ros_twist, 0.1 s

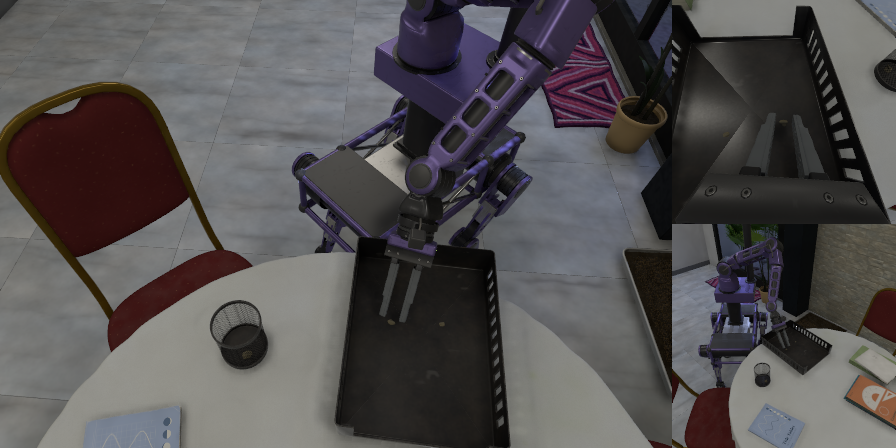R 481 379 34, 59 34 -73, 51 -86 0, 24. Camera 805 605 799, -39 -46 -80, -76 65 0

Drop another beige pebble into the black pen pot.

twist: {linear: {x: 0.008, y: 0.003, z: -0.045}, angular: {x: 0.00, y: 0.00, z: 0.00}}
gripper: {position: 0.024}
